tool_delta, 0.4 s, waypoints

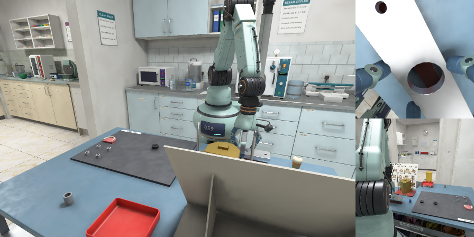R 269 356 662, -1 100 -3, -99 -1 -11, 66, tips 0 -38 146, 42 23 147, -32 17 146. Base. Camera 1262, 0 32 95, 100 0 0

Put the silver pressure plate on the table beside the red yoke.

R500500502499500500485t500506499i486491497m507498498 B499500500
